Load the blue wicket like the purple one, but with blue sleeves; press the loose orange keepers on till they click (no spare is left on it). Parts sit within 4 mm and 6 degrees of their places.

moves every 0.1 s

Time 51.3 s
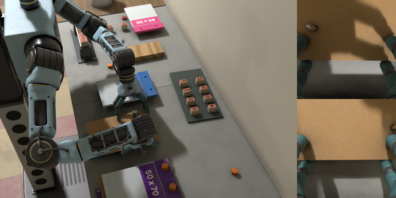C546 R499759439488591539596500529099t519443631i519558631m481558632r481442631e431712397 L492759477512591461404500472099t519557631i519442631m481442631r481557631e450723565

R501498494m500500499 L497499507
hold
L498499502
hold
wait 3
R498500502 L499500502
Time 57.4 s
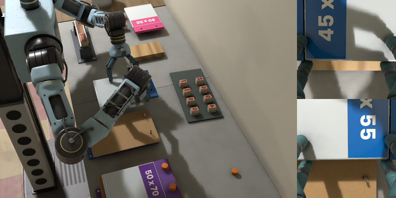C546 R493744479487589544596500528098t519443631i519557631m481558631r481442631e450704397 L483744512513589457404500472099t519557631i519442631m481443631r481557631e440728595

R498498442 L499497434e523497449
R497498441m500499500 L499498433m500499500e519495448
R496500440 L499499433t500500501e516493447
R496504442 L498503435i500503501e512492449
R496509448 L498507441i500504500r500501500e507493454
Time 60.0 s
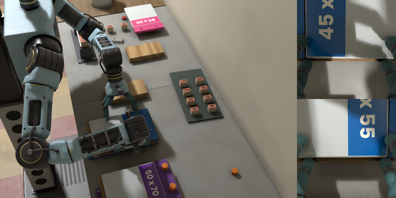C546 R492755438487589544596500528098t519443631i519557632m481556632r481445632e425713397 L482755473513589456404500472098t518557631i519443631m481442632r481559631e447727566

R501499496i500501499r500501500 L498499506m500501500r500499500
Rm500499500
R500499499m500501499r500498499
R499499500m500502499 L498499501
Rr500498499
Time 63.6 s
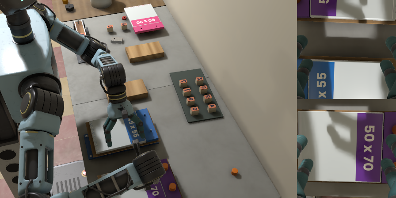C546 R500738394486589544595500531098t519443631i519557631m481558631r481443631e436707349 L488738431514589456405500469098t518557631i519443631m481443632r481558631e456721520

hold
hold
hold
hold
hold
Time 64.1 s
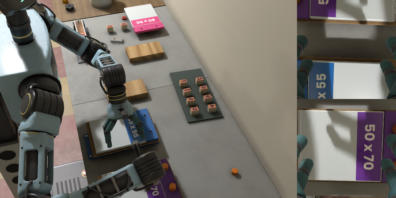C546 R500738393486589544595500531098t519443631i519557631m481558631r481443631e436707349 L488738430514589456405500469098t518557631i519443631m481443632r481558631e456721520

hold
R506499503502505498500t500509500i500491500m500491500r500508500 L499499511500499500500t500492500i500508500m500507499r500492500
R514499506503510495500t500513500i500487500m500487500r500512500 L499499524500497500500t500488500i500512500m500510499r500488500
R523499508504516494500t500512500i500487500m500488500r500511500 L498500538500496500500t500488500i500512500m500510500r500488500
R528500510504519494500t500512500i500487500m500488500r500511500 L496500546500495500500t500488500i500511500m500512500r500489500e490510534
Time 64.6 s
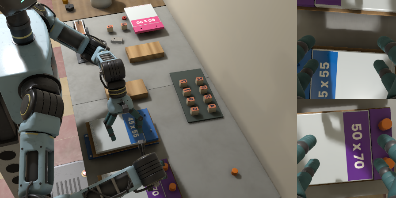C546 R506738395496588548598495518073t519456631i519545631m481546631r481454631e437708349 L488738439516589457406500466075t518545631i519454631m481453631r481546631e455722525

R531500510505521495500t500512500i500487500m500488500r500511500 L495500550501494500500t500488500i500512500m500512500r500488500e487511536
R532500511505522495500t500512500i500488500m500488500r500511500 L495500551501494500500t500488500i500512500m500511500r500488500e485510537
R532499510506522495500t500507500i500489500m500488500r500511500 L494500552501494501500t500489500i500512500m500512500r500488500e484507538
R532499511506522495500t500505500i500495500m500495500r500510500 L494500552501494501500t500495500i500505500m500510500r500494500e482506539
R532499511506522496500t500504500i500495500m500495500r500505500 L494500553501494501500t500496500i500505500m500505500r500495500e479504539
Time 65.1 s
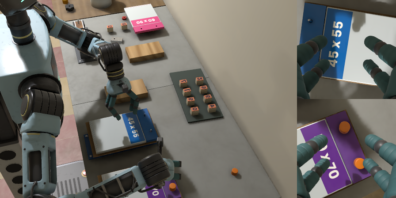C546 R521738399518583553598488485045t519469631i519531631m481531631r481469631e439710350 L487738461520589458410500457046t518530631i519468631m481469631r481532631e448727543

R533500511506522497500i500495499m500495499r500504499 L494500553501494500500t500497499i500505499m500504499r500495499e477503538
R533499511505522498500t500511498i500482496m500482496r500516496 L494500553501494500500t500490498i500516497m500513497r500485497
R533500511505522498500t500501500i500499500m500499500r500501500 L493500552501493500500t500497499i500505499m500506499r500495499
R533499511505522499500t500498500i500504501 L493500552501493501500t500503501i500498501m500498501r500502501
R533499511505522500500t500495501 L493500552501494501500t500505501i500494501
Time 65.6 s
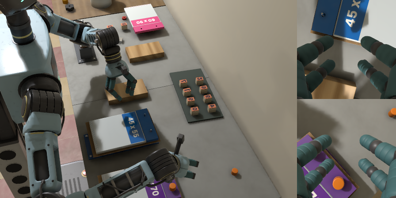C546 R535738403534579551589489457034t519474631i519524630m481525630r481475631e445708350 L485738482523589461414500450033t518525630i519476630m481476630r481524630e437727560

R533499511505522500500e521484498 L492500552501494501500r500504501e466494533
R533499512505522501500r500499500 L492500552500494500500m500498500e463493532
R533499512504522502500 L491500552500494500500e461490531
R533499511504522502500 L491500552501494500500e460486530
R533499510503522503500e529493509 L491500552501493501500
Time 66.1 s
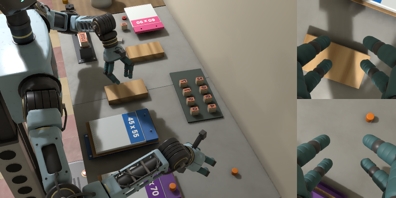C546 R552739409548577541568496427040t519472631i519528631m481528631r481472631e456699350 L482738507527589463419500441040t518528631i519472631m481472631r481528631e420723575

R533499510503522503500 L490500551501493501500
R533498511503522504500 L489500551501494500500
R534498513502521505500 L489500551501494500500
R534499513501521505500 L488500551500494500500
R533499514500521506500 L487501550500493501500
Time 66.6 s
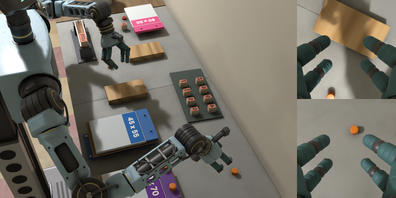C546 R567739412554580528542503409040t519472631i519528631m481528631r481472631e470708360 L478738529530589466425500433040t518528631i519472631m481472631r481528631e401711586

R530500512499521506500 L486502547501494501500e457450516
R527501511499520505500 L486503542501494500500e462455509
R525505510499520505500 L485508538501495500500e465482498
R525509510498520506500 L484515537501495500500e465514487
R527517510497517507500 L482525535e466529480
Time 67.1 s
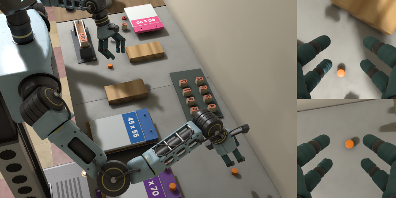C546 R580741416551585511513505401040t519472631i519528631m481528631r481472631e483712376 L472742547532590469431500428040t518528631i519472631m481472631r481528631e383699589

R529527511495512508500 L481533531501497500500e469530477
R525533509494507507500 L481535522
R517534506495503506500 L482531512
R509525503 L486521505
R503514501
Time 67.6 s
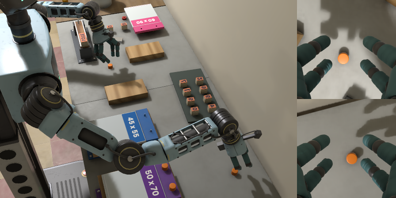C546 R589754419543590502504500400040t519472631i519528631m481528631r481472631e492711392 L466754555533590470432500426040t518528631i519472631m481472631r481528631e372709580

R500505500499500500500 L496503499
hold
hold
hold
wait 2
R499500498 L500499499
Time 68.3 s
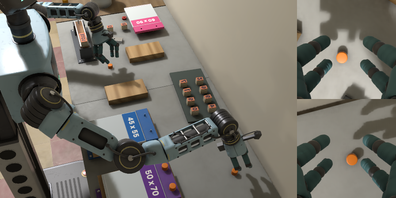C546 R589755419543590502504500400040t519472631i519528631m481528631r481472631e493711393 L465755555533590471432501426040t518528631i519472631m481472631r481528631e371709580

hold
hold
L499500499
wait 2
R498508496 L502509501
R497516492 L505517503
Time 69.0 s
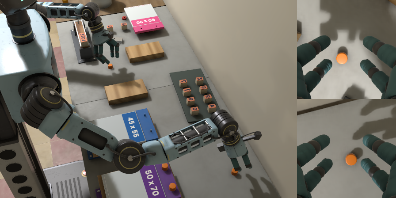C546 R589755419543590502504500400040t519472631i519528631m481528631r481472631e492711393 L465755555533590471432501426040t518528631i519472631m481472631r481528631e371709580

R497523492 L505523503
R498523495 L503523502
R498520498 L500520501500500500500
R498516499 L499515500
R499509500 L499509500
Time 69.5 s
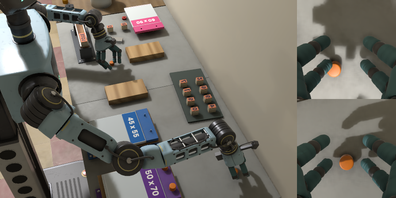C546 R588765417543590502504500400040t519472631i519528631m481528631r481472631e491714393 L467764556533590471432501426040t518528631i519472631m481472631r481528631e373709581

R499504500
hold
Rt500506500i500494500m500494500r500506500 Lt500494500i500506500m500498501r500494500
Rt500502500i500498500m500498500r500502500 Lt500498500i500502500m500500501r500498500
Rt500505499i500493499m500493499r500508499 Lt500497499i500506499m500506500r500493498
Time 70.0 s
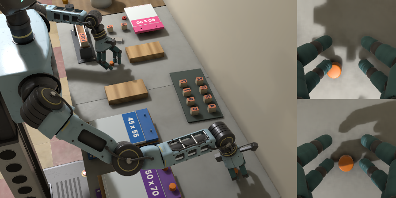C546 R588766416543590502504500400035t519475631i519526631m481526631r481474631e491714394 L468765556533590472432502427035t518525631i519474631m481472630r481526631e373709581

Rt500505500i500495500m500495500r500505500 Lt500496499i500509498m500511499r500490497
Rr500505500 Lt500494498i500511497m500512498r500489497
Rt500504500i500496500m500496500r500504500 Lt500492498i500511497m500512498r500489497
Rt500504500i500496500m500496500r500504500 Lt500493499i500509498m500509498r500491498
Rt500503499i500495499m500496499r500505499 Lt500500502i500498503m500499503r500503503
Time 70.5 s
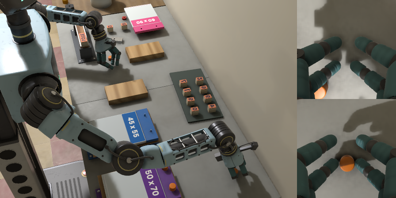C546 R588766417543590502504500400022t519481631i519519631m481519631r481481631e491714394 L467766556533590471432500426013t518517629i519488628m481486628r481512628e373710581

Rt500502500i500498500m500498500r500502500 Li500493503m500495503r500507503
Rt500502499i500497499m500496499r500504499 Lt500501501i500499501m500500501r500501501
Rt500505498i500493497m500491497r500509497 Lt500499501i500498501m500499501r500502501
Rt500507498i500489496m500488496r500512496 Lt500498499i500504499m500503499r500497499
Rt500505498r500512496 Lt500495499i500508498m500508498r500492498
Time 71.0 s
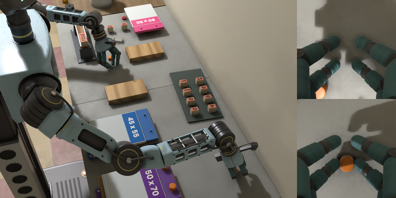C546 R588766417543590502504500400008t519487629i519511628m481517630r481484631e491714394 L467766556532590470432500426017t518517631i519485630m481484630r481515630e373710581

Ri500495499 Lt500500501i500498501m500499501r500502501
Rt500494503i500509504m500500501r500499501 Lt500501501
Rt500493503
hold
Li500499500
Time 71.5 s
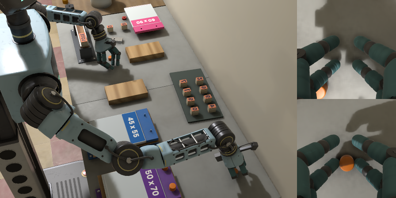C546 R588766417543590502504500400016t519483631i519515631m481518631r481482632e491714394 L467766556532590470432500426017t518517631i519483631m481483631r481517631e373710581

Rm500498500
L499494500
L499482501
Rr500501499 L497472509t500511500i500489500m500489500r500511500
Rm500498499 L493469524t500512500
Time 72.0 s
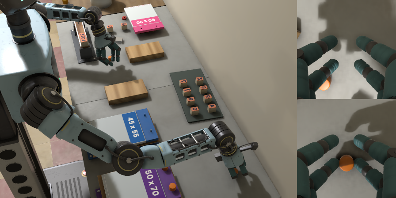C546 R588766417543590502504500400018t519483631i519517631m481518632r481482631e491714394 L467760558533590471432500426028t518523631i519478631m481478631r481522631e373709581

Rr500502499 L491475534t500509500m500491500r500509500
Rm500498499 L490486536
L493494528i500498500r500502500
L495499516
Rr500503499
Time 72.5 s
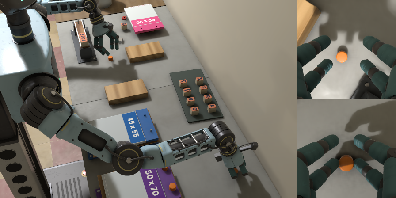C546 R588766417543590501504500400018t519483631i519517631m481517631r481482631e491714394 L464755570533590470432500426040t518528631i519472631m481472631r481528631e370709579

Rm500498500
hold
hold
Rm500497499
Rr500503499
L502505500
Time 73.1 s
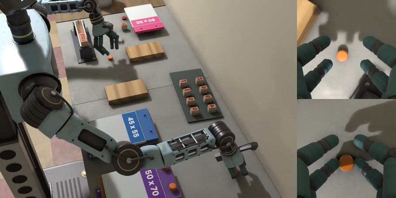C546 R588766417543590501504500400018t519483631i519517631m481517631r481482631e491714394 L464755570532590470432500426040t518528631i519472631m481472631r481528631e370709579

Rr500504500 L506513500
L507520500
Rm500497499 L506523500
Rr500504499 L502521500
L500518500
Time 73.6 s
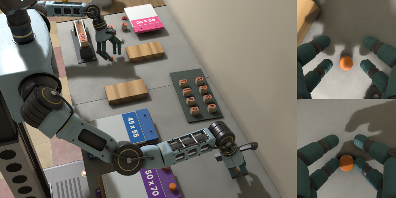C546 R588766417543590501504500400018t519483631i519517631m481517631r481483632e491714394 L467763570532590470432500426040t518528631i519472631m481472631r481528631e372708581

L499512500
hold
Rr500504498
Rm500496499 Lt500499500i500501500m500502500r500499500
Lt500489500i500511500m500511500r500489500
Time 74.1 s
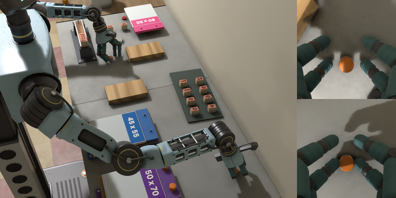C546 R588766417543590501504500400018t519483631i519517631m481518631r481483631e491714394 L467766570532590470432500426039t518527631i519472631m481473631r481527631e373709581

Lt500496499i500505499m500506499r500495499
Lt500496500i500504500m500505500r500496500
Rm500496498 Lt500495500i500505500m500504500r500495500
Lt500496500i500504500m500504500r500496500
Lt500499500i500501500m500502500r500499500
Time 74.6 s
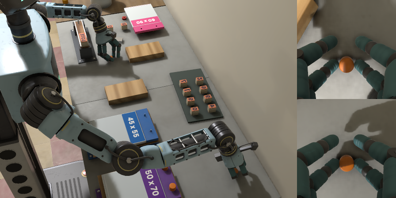C546 R588766417543590502504500400018t519483631i519517631m481517631r481483631e491714394 L467766570532590470432500426021t518518631i519481631m481482631r481519631e373709580

Lt500496499i500506498m500507498r500494498
Rm500496499 Lt500493498i500511497m500512496r500489497
Lt500491497i500513496m500514495r500487496
Li500509497
Rm500495499 Lt500505502i500493503m500499501r500500501
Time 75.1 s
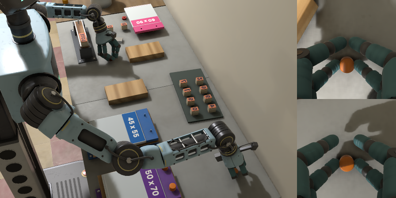C546 R588766417543590502504500400018t519483631i519517631m481518631r481483631e491714394 L467766570532590470432500426001t518510628i519493627m481484631r481518631e373709580

Lm500498501
Rr500504499 Lr500499500
Li500496501r500498500
hold
Lr500498499
R499495500 L499492499m500501499r500498499
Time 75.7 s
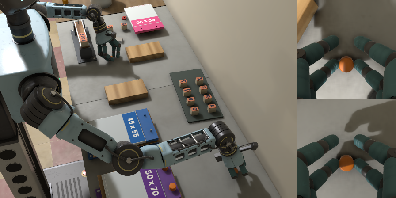C546 R588766417543590502504500400018t519483631i519517631m481517631r481483631e491714394 L467766570532590470432500426018t518517631i519483631m481482632r481518632e373709581

R499487500m500495499 L500479499r500498499
R500476499 L501463498498500499500m500502499
R500466499 L501449497494500496500r500498500
R497459499 L504444489490499494500
R493455500e503488489 L508447476488498493500m500503499
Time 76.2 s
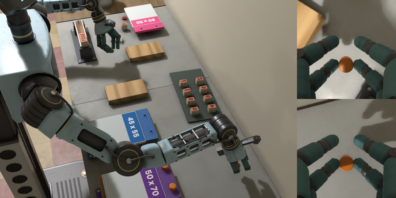C546 R588756417544590501504500400018t519483631i519517631m481517631r481483631e492712392 L468750569536587466433499426018t518517631i519483631m481482631r481517631e372709580

R486457500500498500500 L514458462488497493500
R479461500500496500500 L519473450490496495500
R469469501500493501500r500505499 L521485443492496496500
R462478501500489501500 L522494439494496497500r500497499
R457487502500487501500 L522497438495496498500m500503500
